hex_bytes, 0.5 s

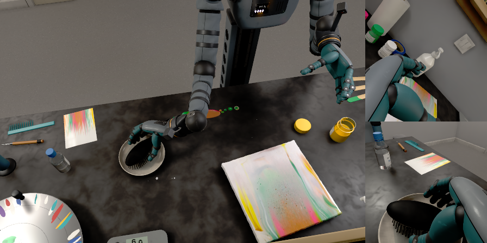R -170 798 431, -48 79 -38, -75 -15 65, 69, tips 15 5 125, 21 91 126, 4 87 126, -13 86 121, -27 86 110. L 355 586 506, -69 12 -71, -72 -9 68, 96, tips 15 12 123, 21 -106 124, 4 -106 125, -13 -107 122, -28 -104 102. Camera 841, -4 83 56, 100 5 0

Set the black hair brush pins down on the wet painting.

7F07FE8217FE80280E6D680084C8008017C18008017928028017998008047EF805800800800800800800000800800800800800800800800800800800800800800800
